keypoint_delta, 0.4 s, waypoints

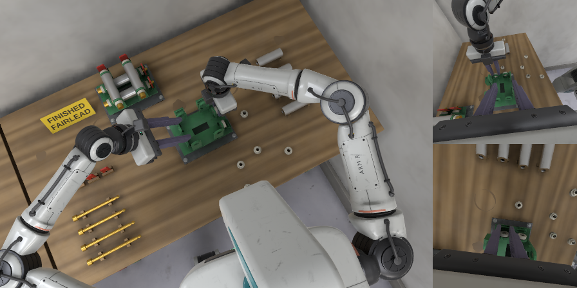R 3 1062 376, 1 100 1, 45 0 -89, 23. L -99 930 269, 63 71 32, 46 0 -89, 42. Base. Camera 1128, 0 97 24, 100 1 0

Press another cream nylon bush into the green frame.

R500500500505500478485500519 L497500499501501501501501501 B500500501
